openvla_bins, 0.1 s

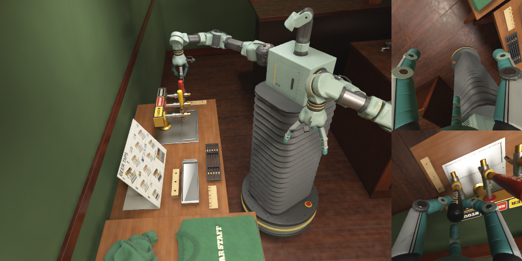R -91 -349 1778, 8 75 65, -77 46 -44, 24, tips 0 -19 146, 11 13 145, -23 5 147. L 431 31 1074, 8 76 65, -100 4 8, 142, tips 0 82 147, 71 -41 147, -71 -41 147. Base. Camera 1204, -8 -76 -65

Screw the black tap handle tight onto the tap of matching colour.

128 128 128 128 128 128 18 128 123 130 134 130 131 121 134 132 128 128 128 128 128 128 255 128 128 128 128 128 128 128 128 128 128 128 128
